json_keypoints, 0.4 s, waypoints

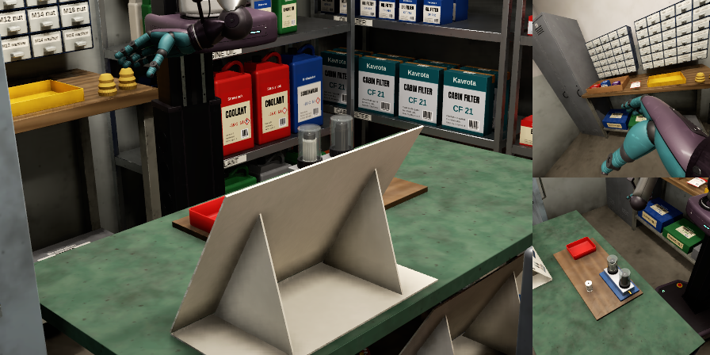R 305 -307 282, 6 -84 -54, -97 -18 18, 96, tips 15 -12 123, 21 106 124, 4 106 125, -13 107 122, -28 104 102. Base. Camera 1927 -962 629, -81 49 -34, 53 85 -3
{"arm": {"points": [297.8, -206.6, 347.4, 360.5, -296.5, 271.6, 248.5, -317.8, 292.8], "thumb": [14.9, -12.0, 123.1], "index": [21.1, 105.6, 124.2], "middle": [3.9, 106.3, 125.3], "ring": [-12.6, 106.7, 121.6], "little": [-28.1, 104.4, 102.2]}, "base": [0.0, 0.0, 0.000]}

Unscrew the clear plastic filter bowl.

{"arm": {"points": [297.7, -206.6, 241.8, 360.5, -296.5, 166.0, 248.5, -317.8, 187.2]}}
